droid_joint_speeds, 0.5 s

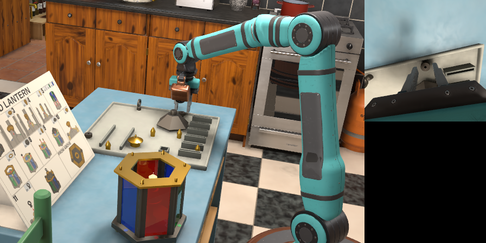R joints 59 10 105 0 65 -128, 401 -575 42, 0 0 -100, -93 36 0, 37. Camera 789 1118 731, -21 -89 -39, -98 19 8

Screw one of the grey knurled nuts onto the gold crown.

[0.00, 0.01, 0.03, 0.00, -0.04, 0.00, 0.66]
